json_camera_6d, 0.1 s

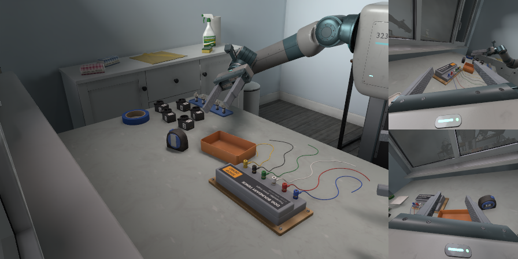R 70 -75 976, -44 70 -57, -69 15 71, 78. L 381 64 622, -88 -10 46, 38 -72 58, 128. Camera 515, -4 -90 -43
{"right": {"position": [0.070, -0.075, 0.976], "rotation": [-0.581, -0.702, -0.413, -0.686, 0.149, 0.712], "gripper": 0.078}, "left": {"position": [0.381, 0.064, 0.622], "rotation": [-0.274, -0.691, -0.669, 0.383, -0.716, 0.584], "gripper": 0.128}}

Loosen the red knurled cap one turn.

{"right": {"position": [0.081, -0.058, 0.947], "rotation": [-0.634, -0.645, -0.426, -0.643, 0.135, 0.754], "gripper": 0.070}, "left": {"position": [0.381, 0.064, 0.622], "rotation": [-0.272, -0.692, -0.669, 0.384, -0.716, 0.584], "gripper": 0.128}}
